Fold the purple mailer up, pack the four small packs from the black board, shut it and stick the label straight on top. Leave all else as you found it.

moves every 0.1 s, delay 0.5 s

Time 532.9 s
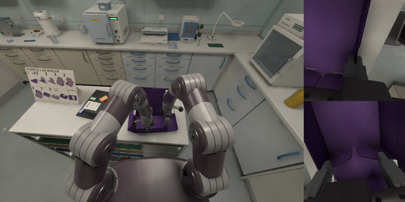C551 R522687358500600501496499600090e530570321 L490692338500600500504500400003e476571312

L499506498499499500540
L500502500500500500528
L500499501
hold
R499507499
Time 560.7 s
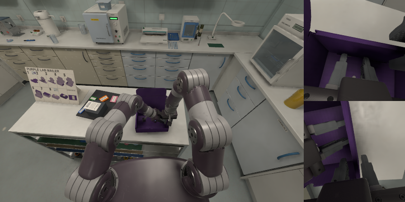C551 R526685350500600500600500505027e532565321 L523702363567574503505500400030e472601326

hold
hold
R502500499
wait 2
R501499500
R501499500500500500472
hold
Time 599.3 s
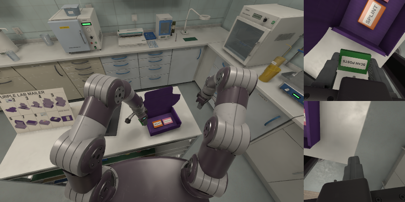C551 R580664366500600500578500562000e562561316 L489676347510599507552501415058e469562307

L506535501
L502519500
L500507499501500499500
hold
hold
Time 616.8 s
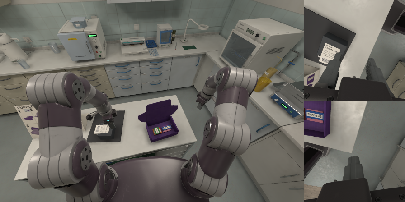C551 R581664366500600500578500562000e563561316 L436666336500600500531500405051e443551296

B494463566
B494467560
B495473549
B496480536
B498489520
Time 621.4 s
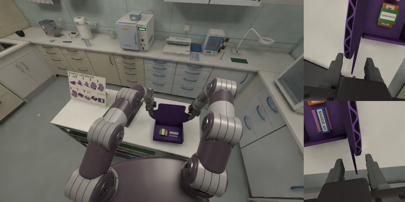C551 R572695368490599505514497599044e565581327 L497696377511599502487503401036e473593326

hold
hold
R498498497501505500500 L499498497500495499500
R497498494501514501500 L499498493500486498500
R496498490501524502500 L499498489500476497500
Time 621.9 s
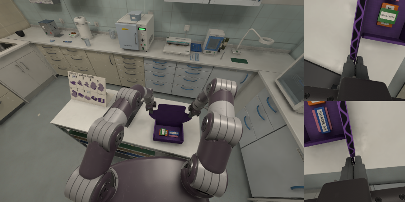C551 R572695368490599505514497599006e565581327 L497696377511599502487503401006e473593326

R494498487501531504500 L501498486500469496500
R492498486502535504500 L503497485501465496500
R490498487502537504500 L505497485501463495500
R488497489502537504500 L507498486501463495500
R487498491503537504500 L508498488502463496500
R487498492503535504500 L509498489502464496500
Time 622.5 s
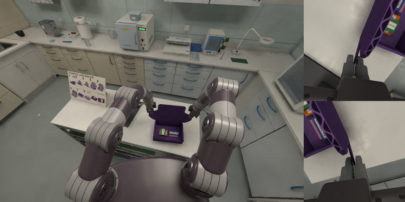C551 R571695365489599509539496592007e565579325 L497695374513599505513503401007e472590324

R487498493503533503500 L511498491502466496500
R489498495502525502500 L509498493502475497500
R494499496501512501500 L504499496501488498500
L501499499
hold
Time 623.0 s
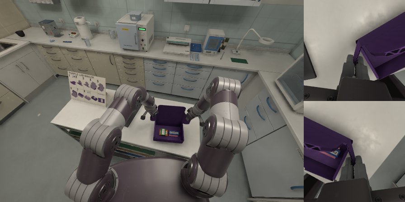C551 R566694360493598521592498540006e560575320 L501695367512598518578503437007e476583318

hold
hold
hold
R507499496503491501540 L490499497502509499540
R516498492505482501540 L481498496504518498540
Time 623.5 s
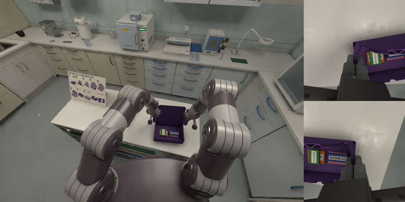C551 R563694359497597524598499518006e557574318 L504695366510597522590501457006e479582317

R520497490506479501538 L476497496506521497531
R523498495507476502500 L474498501506524496500
R526499502508473504500e528516492 L473500509507527494500e480510494
R527500509509471506500 L474502516507530492500
R527503519510469508500 L477504526508532490500
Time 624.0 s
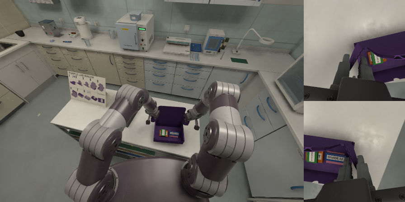C551 R566694357493596527595499531044e560576312 L500694365514596523584501445047e475580316

R521504526510469508500 L486504531507532488500
R509506531508473508500 L499505532506528489500
R498506533506478508500 L509506531504523491500
R489504520504485505500e510515526 L513504516503516494500e499543507
R482500502 L514501496e504523492
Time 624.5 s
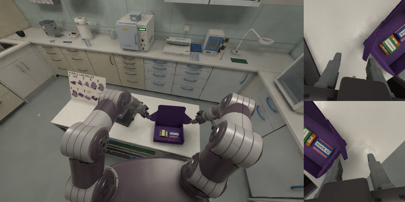C551 R579694360471590532572499570052e572583309 L488694371535591523552501414052e461585317

R477498485502496501500 L516499479501504498500
R475498474502493501500 L516500468501508498500
R472501476501490501500 L519502469500511499500
R470504484500489501500 L523504477500512499500
R469506494499488502500 L526506486499512498500
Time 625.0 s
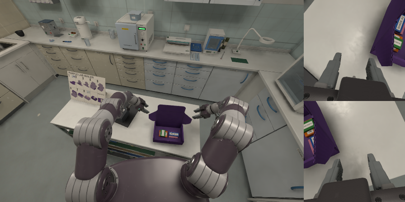C551 R579698371448582524538497593052e582599318 L491698382557582510512503401052e453608320

R470505502499488501500 L528505493499511499500
R474503508500492501500 L526503501500508499500
R479501512 L523501507e513509509
R487499510 L514499506
R489498503
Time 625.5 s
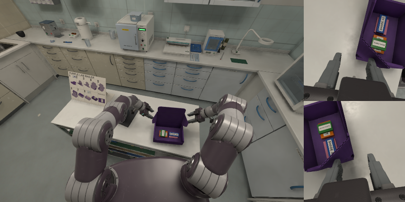C551 R565699364442580515520496598052e578597321 L503699372560580499493504400052e458609320

hold
hold
hold
R496493504500497499460 L494493502500498500460
R493488509500496499460 L490488503500496500460
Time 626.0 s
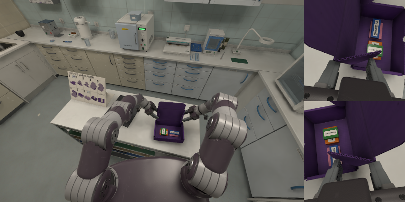C551 R558700368441580511514497599052e573599323 L511700373560580495487503401052e463611322

R494489507500497500460 L492489502500496500490
R497494501500499501477 L496495499500498500486
hold
R500498499501500500500
hold
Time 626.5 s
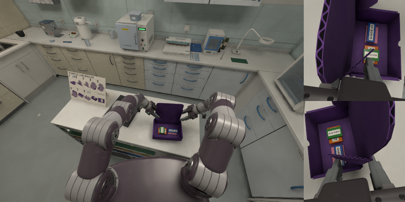C551 R555698370441580509510497599023e571598324 L510698374560580496489504401015e462609322

hold
hold
R499499499 L499499499500499500514
L499499499500499501507
hold
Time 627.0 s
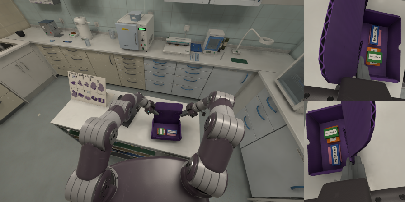C551 R555696371440580508508497600003e571597325 L510697374560580497490503401009e462608322

hold
L496499499
L490499499
L488499499
L491499499
hold
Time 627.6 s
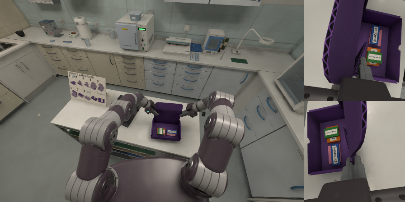C551 R555697371440580508508497600003e571598325 L510697374560580497490503401018e462608322

hold
hold
hold
L498499499500500499491
L498499499501500499491
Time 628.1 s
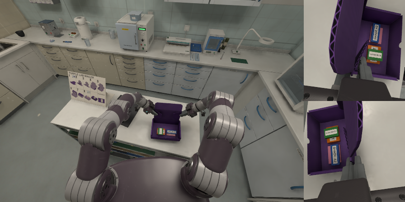C551 R554697371440580508508497600003e571598325 L507697374559580497490504401017e461608322

L498499499501500500492
hold
hold
hold
hold
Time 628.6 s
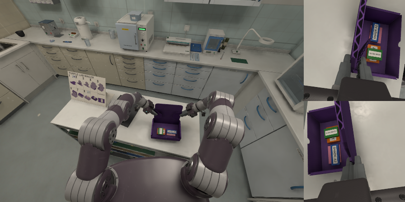C551 R555697371440580508508496600003e571598325 L507697374560580497490503401016e460608322

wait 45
R500498499500501500540
R500498499500501500540
R500498499500501500540
R499499499500501500523
hold
hold
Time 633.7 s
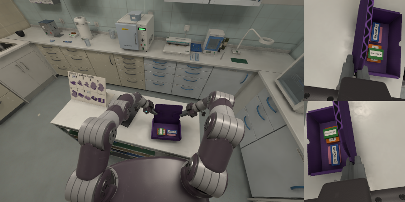C551 R555697371440580508508496600003e571598325 L507697375560580497490504401008e460608322

R504491498
R515477496
R522466497501500499500
R523461502502500497500
R517459511504500494500
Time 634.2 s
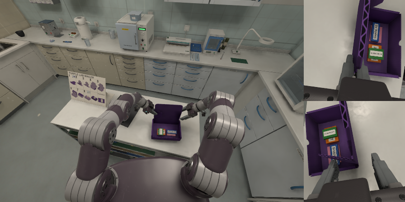C551 R555696371440580508509497599066e571598325 L507697375560580497490503401008e460608322

R507462524507501490500
R497465534509501487500
R490468538510501486500
R483470534509501488500
R470477523507501494500
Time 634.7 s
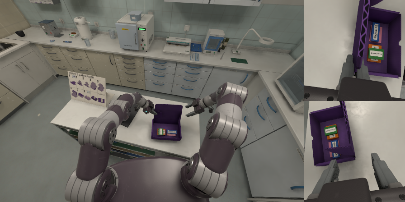C551 R564682372443581511510494599066e575585324 L506697375560580497490504401008e460608322

R457484511504500500500
R451488504502499503500
R449490502501499504500
R448491501501498505500
R448491501500498505500
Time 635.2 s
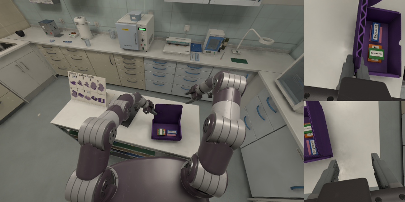C551 R560665390462589525508476597066e565572323 L507697374560580497490503401008e461608322

R449491501500499505500
R455492501501499504500
R474495499500499503500
hold
hold
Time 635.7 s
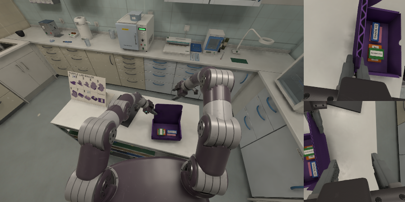C551 R534660393457586527508474596066e553567323 L507697375560580497490503401008e461608322

hold
R500499499
R499502499
R498513499501499500500
R497523498
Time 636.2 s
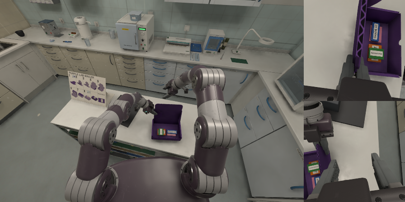C551 R520657394453584526508474596066e545566323 L507697374560580497490504401008e461608322

R498527498500498500500
R498523495
R498512486
R498503476
R498499470
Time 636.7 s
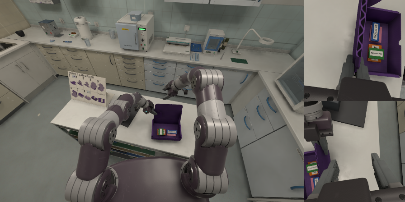C551 R519663394452584526507474596066e545570325 L507697375560580497490504401008e461608322

R497500469
R497507471
R498515474 L499499500
R499523479
R499530484 L500496501500499500495
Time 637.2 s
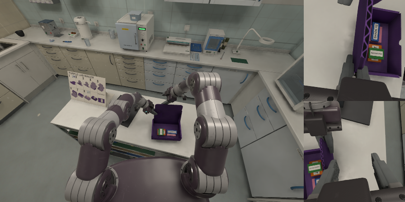C551 R518669385452584526506474596066e545570322 L507697374560580497490503401008e461608322

R499534491 L500495501500499500495
R500526498 L499495501499500499495
R500501498
R500478500
R500464510
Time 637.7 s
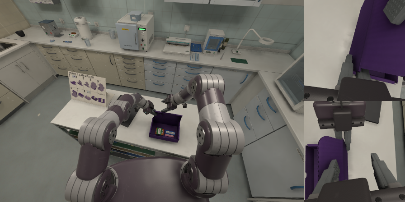C551 R517675375451583526507474596065e545570319 L507698374560580497490504401011e461609322

R500464517
R500479512 L500500498
R500493505
L500500499
hold
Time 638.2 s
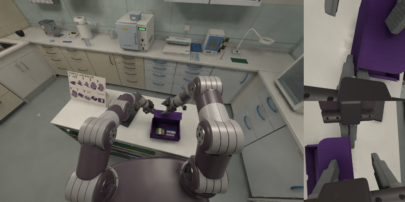C551 R518677374451584525506474596066e544572319 L507697375560580496490503401008e461608322

hold
hold
hold
R500499498
hold
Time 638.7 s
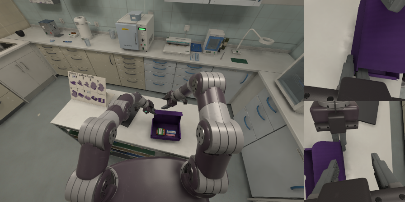C551 R518669379452584525506474596066e544568319 L507697374560580496490503401007e460608322

hold
L500499499501499501540
L500499499501499501540
L500499498501500500540
L499499499500500500536
L499499499500500500500
hold
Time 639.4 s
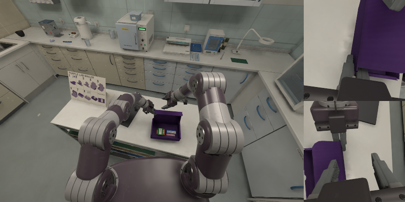C551 R518669379452584525506474596066e545567319 L507697374560580496490503401008e461608322

L499498499
Re500501500 L490486499e495487502
L477470499
L469471493500500502500
L465485484499499504500
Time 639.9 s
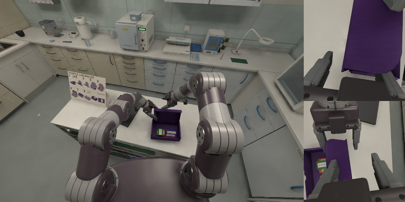C551 R518669379452584525506474596066e545567319 L507697375560580497490503401084e461608322

L469506476499499507500
L477525470498499509500
L488538471498499510500
Re500501500 L499544475499499510500e512509506
L510545483500499510500
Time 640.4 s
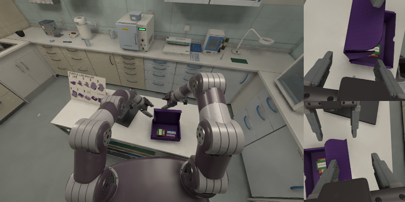C551 R518669379451584525506474596066e545568319 L495687372558582498492503400084e455596319

L520543491500499510500
L519530496501500507500
L509511498501500503500
hold
hold
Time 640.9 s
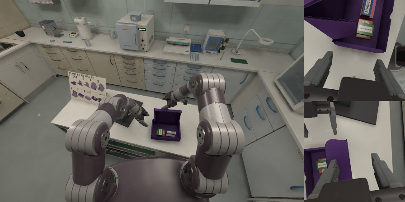C551 R518670379452584526506474596066e545569319 L491708360543590497493500400084e458600319

R498499496 L499507499500501500500
R498500495500501500500 L501515500500503500500
R498501495500502500500 L501516500
R498502492500502500500 L500513499
R497512477497501500500 L499510499
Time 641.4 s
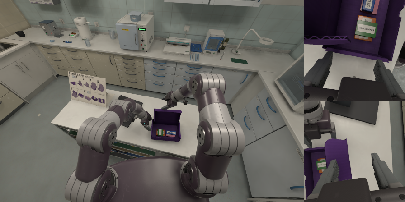C551 R518670379452584525506474596066e544569319 L495715359537593498494500400084e463606320

R496522461493501499500 L499507498
R495528456491500499500 L499506498
R495530459491500500500
R496533463491500500500
R497535467491500499500 L499506498501500503500
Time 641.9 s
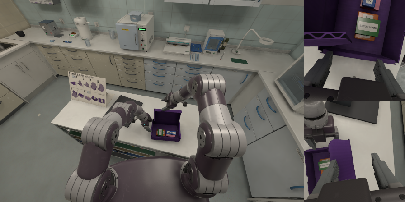C551 R517673373452584525508476597066e544568317 L496723359537593496491499400084e464613321

R497538471491500499500 L499507498501500509500
R498540475490500499500 L499507498502500516500
R499533488 L500508498502500519500
L501508498500501518500
R495506506498499501500 L502508497498502511500
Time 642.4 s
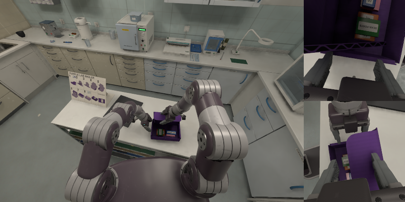C551 R515689354453587512509491599066e542575318 L496723360537593496491500400084e464613323

R492504505
hold
hold
hold
hold
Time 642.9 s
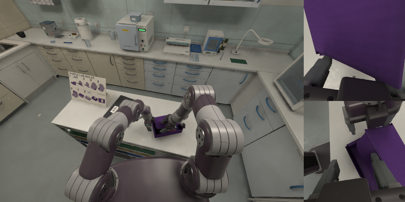C551 R516699346454589506511499599064e542582321 L495722362512599502492503400084e472609324

R500494497 L501503496497497499500
R505485489 L502498496497493495500
R507477490 L501494497498491493500
R506472492500498501500 L500489498499490491500
R504464498500494500500 L501487497500490491500
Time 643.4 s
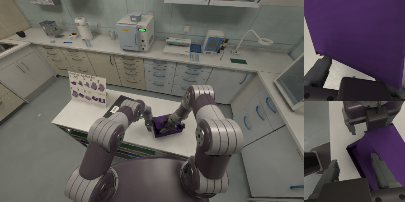C551 R516699346455589506511499599064e542582321 L495722362513599502492503400084e473609324

R503459505500491500500 L501488498501490491500
R502460514500489500500 L501490500501490491500
R501464522499488500500 L502491501500491491500
R499470530499488500500 L501495501500494494500
R497476535500489500500 L500498500
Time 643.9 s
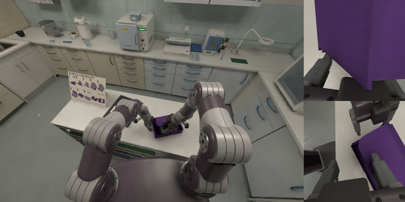C551 R519687341454588503506499600066e545571313 L497719359526597504509501400084e469605320

R496482538500491500500
R495488539500493500500
R493494537501496500500
R492497535501498501500
R494498526501499501500
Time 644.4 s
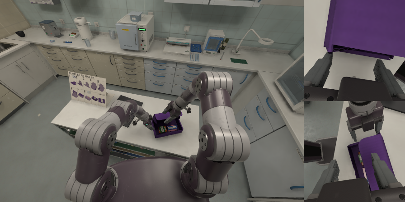C551 R519669354454589493485500599066e545563315 L498715360536593509522501403084e465604317

R497499511
R499499501
hold
Re499496507
hold
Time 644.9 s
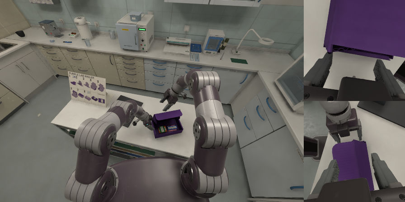C551 R517666372454588489478501597066e543570324 L498715360536593509522501403084e465604317

hold
hold
hold
hold
L500499498
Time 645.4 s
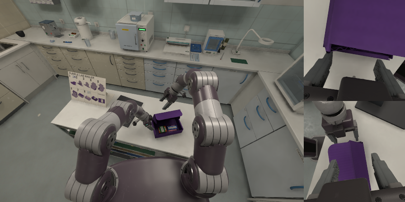C551 R516666374454588490478500598066e543571326 L498715360536593509522501402084e465604317

L500499498
hold
hold
R500508494 L502508499
R502516489 L504515500499501499500
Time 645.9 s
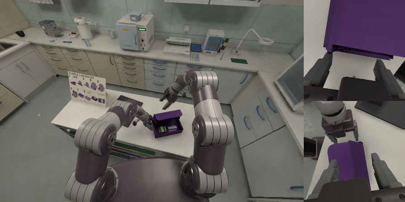C551 R516666374454588490478500598066e543571326 L498715360536593509522501402084e465604317

R502520487 L502516500
R502521488500500499500 L500513499
R501521491 L500510499
R500521495 L500507499
R501520495 L499507498
R502517494500501500500
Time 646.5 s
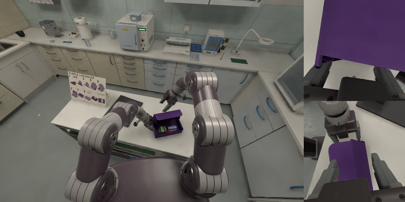C551 R517672370454588490478500598066e543573326 L499721360537593507521499402084e466609318

R503515489
R503516484
R504518482
R504520481
R504520483
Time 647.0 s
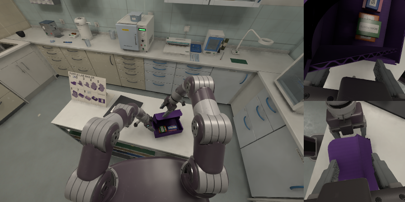C551 R518683368454588490478500598066e544579329 L499723361538592508521499402084e466612320

R503520485
R503521487
R502520489
R501512494
R500504497
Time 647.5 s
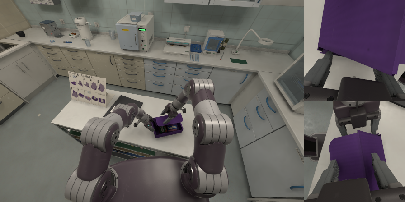C551 R520692359454588490479500598066e545582329 L499723361538592508521499402084e466612320

hold
hold
R500500500 L499507498498500507500
L499508497497500513500
R500502502 L499509497497499515500
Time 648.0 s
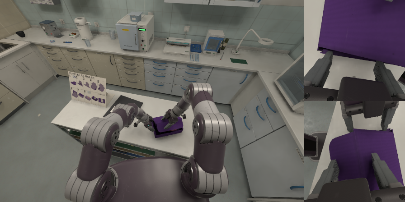C551 R521701354454588490479500598066e546588330 L499723361538592508521499402084e466612320

R499505504 L499509497497499514500
R498507507 L499510497498500510500
R498508509
R497508510
R497509509500499500497
